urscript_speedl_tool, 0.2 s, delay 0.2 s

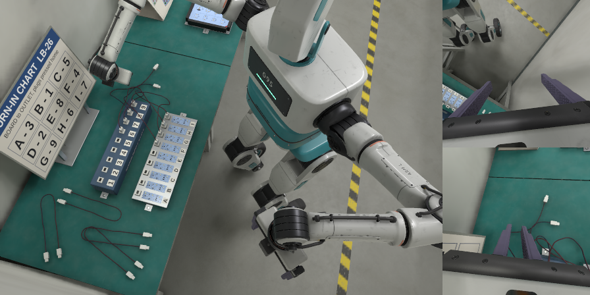R -355 1090 795, -7 86 50, 95 21 -23, 25. L 142 923 150, 0 100 0, 50 0 -87, 128. Base. Camera 1183, 2 91 42, 100 -2 0

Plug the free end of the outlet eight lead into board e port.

speedl(in_tool([0.073, 0.111, 0.157, -0.58, 0.42, 0.13]), a=5) # right
rq_move(205) # right
speedl(in_tool([0.000, 0.000, 0.000, 0.00, 0.00, 0.00]), a=5) # left
rq_move(0) # left
set_base([0.000, 0.000, 0.00])
